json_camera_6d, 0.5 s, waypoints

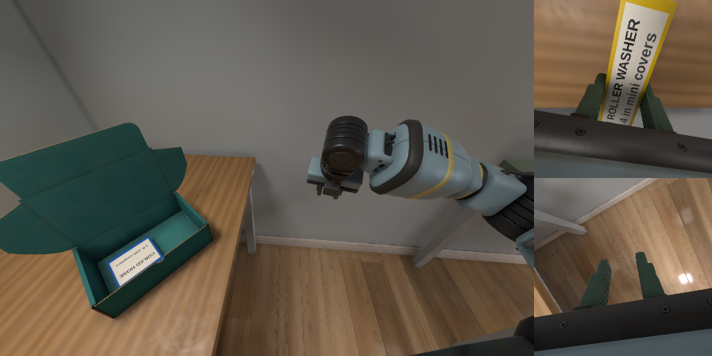R 164 39 518, 13 47 87, 94 21 -26, 32. L -753 518 85, -6 79 61, -24 58 -78, 41. Base. Head -8 42. Camera 1327, 0 -74 -67
{"right": {"position": [0.164, 0.039, 0.518], "rotation": [0.309, -0.854, 0.418, 0.941, 0.213, -0.262], "gripper": 0.032}, "left": {"position": [-0.753, 0.518, 0.085], "rotation": [0.969, 0.192, -0.154, -0.239, 0.581, -0.778], "gripper": 0.041}, "base": [0.000, 0.000, 0.000], "head": [-0.138, 0.733]}

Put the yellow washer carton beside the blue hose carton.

{"right": {"position": [0.164, 0.039, 0.518], "rotation": [0.309, -0.854, 0.418, 0.941, 0.213, -0.261], "gripper": 0.032}, "left": {"position": [-0.750, 0.400, 0.158], "rotation": [0.641, 0.494, -0.587, -0.754, 0.263, -0.602], "gripper": 0.039}, "base": [0.000, 0.000, 0.000], "head": [-0.140, 0.733]}
